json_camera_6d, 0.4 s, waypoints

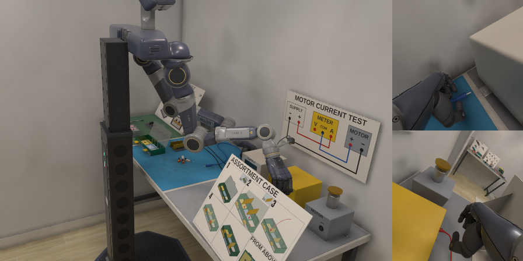R 329 239 1363, -1 92 38, 36 36 -86, 13, tips 17 27 106, 17 67 107, 7 44 74, -10 40 66, -21 39 60. L 276 171 1800, 6 99 15, -91 11 -40, 13, tips 17 -28 106, 17 -67 108, 6 -44 74, -10 -40 66, -21 -39 59. Base. Camera 811, 4 -93 -36
{"right": {"position": [0.329, 0.239, 1.363], "rotation": [0.931, -0.135, 0.338, 0.364, 0.359, -0.859], "gripper": 0.013, "thumb": [0.017, 0.027, 0.106], "index": [0.017, 0.067, 0.107], "middle": [0.007, 0.044, 0.074], "ring": [-0.010, 0.040, 0.066], "little": [-0.021, 0.039, 0.060]}, "left": {"position": [0.276, 0.171, 1.800], "rotation": [0.407, 0.112, -0.907, -0.911, 0.114, -0.395], "gripper": 0.013, "thumb": [0.017, -0.028, 0.106], "index": [0.017, -0.067, 0.108], "middle": [0.006, -0.044, 0.074], "ring": [-0.010, -0.040, 0.066], "little": [-0.021, -0.039, 0.059]}, "base": [0.000, 0.000, 0.000]}

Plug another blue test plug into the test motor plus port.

{"right": {"position": [0.328, 0.239, 1.363], "rotation": [0.931, -0.135, 0.339, 0.365, 0.359, -0.859], "gripper": 0.013, "thumb": [0.018, 0.026, 0.106], "index": [0.017, 0.066, 0.107], "middle": [0.007, 0.044, 0.074], "ring": [-0.010, 0.040, 0.066], "little": [-0.021, 0.039, 0.060]}, "left": {"position": [0.277, 0.183, 1.802], "rotation": [0.407, 0.112, -0.906, -0.911, 0.116, -0.395], "gripper": 0.013, "thumb": [0.017, -0.028, 0.107], "index": [0.017, -0.066, 0.108], "middle": [0.006, -0.044, 0.074], "ring": [-0.010, -0.040, 0.065], "little": [-0.021, -0.039, 0.059]}, "base": [0.000, 0.000, 0.000]}
